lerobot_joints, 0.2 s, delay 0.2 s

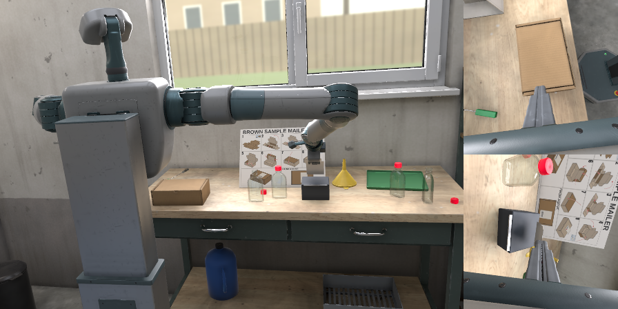R joints 83 97 -111 114 31 -23 -30, 539 -612 181, 76 -4 -65, 64 -3 76, 0. L joints 88 43 -105 103 100 -53 -36, 593 130 160, 0 -42 -91, -100 1 0, 0. Torso joints 878. Base. Camera -1138 -555 690, 95 17 -26, 16 -98 -8
{"right_j1.pos": 82.8, "right_j2.pos": 97.2, "right_j3.pos": -111.2, "right_j4.pos": 113.8, "right_j5.pos": 31.2, "right_j6.pos": -22.9, "right_j7.pos": -30.4, "right_grip.pos": 0, "left_j1.pos": 87.8, "left_j2.pos": 42.7, "left_j3.pos": -105.2, "left_j4.pos": 102.7, "left_j5.pos": 99.6, "left_j6.pos": -52.9, "left_j7.pos": -36.4, "left_grip.pos": 0, "t1.pos": 877.9, "forward.pos": 0.0, "left.pos": 0.0, "turn_left.pos": 0.0}

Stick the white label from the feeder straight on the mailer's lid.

{"right_j1.pos": 84.0, "right_j2.pos": 96.2, "right_j3.pos": -108.7, "right_j4.pos": 120.0, "right_j5.pos": 31.1, "right_j6.pos": -30.8, "right_j7.pos": -28.2, "right_grip.pos": 0, "left_j1.pos": 87.8, "left_j2.pos": 42.7, "left_j3.pos": -105.2, "left_j4.pos": 102.6, "left_j5.pos": 99.7, "left_j6.pos": -53.0, "left_j7.pos": -36.5, "left_grip.pos": 0, "t1.pos": 878.0, "forward.pos": 0.1, "left.pos": -0.1, "turn_left.pos": 0.0}
